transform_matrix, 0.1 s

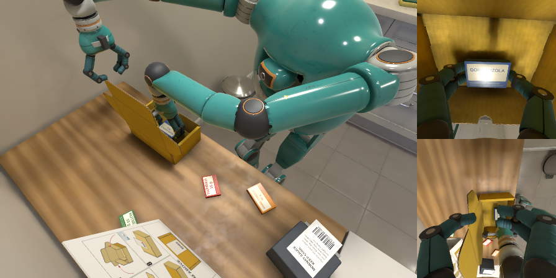R 567 -274 225, -3 6 -100, -96 -29 1, 32, tips 0 -25 129, 12 24 131, -12 24 131. L 468 -155 28, 0 0 -100, 29 -96 0, 70, tips 0 45 145, 12 -42 147, -12 -42 147. Base. Camera 645 347 655, -34 -49 -80, -83 56 1
right matrix: 0.290 -0.957 -0.026 0.567 -0.955 -0.291 0.060 -0.274 -0.065 0.007 -0.998 0.225; gripper: 0.032; thumb: 0.000 -0.025 0.129; index: 0.012 0.024 0.131; middle: -0.012 0.024 0.131
left matrix: 0.957 0.289 -0.004 0.468 0.289 -0.957 -0.002 -0.155 -0.004 0.001 -1.000 0.028; gripper: 0.070; thumb: 0.000 0.045 0.145; index: 0.012 -0.042 0.147; middle: -0.012 -0.042 0.147
base: 0.000 0.000 0.000

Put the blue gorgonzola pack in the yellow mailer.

right matrix: 0.290 -0.957 -0.026 0.567 -0.955 -0.291 0.060 -0.274 -0.065 0.008 -0.998 0.225; middle: -0.012 0.023 0.130
left matrix: 0.957 0.289 -0.002 0.468 0.289 -0.957 -0.004 -0.155 -0.003 0.003 -1.000 0.020; gripper: 0.055; thumb: 0.000 0.032 0.144; index: 0.012 -0.031 0.145; middle: -0.012 -0.030 0.145
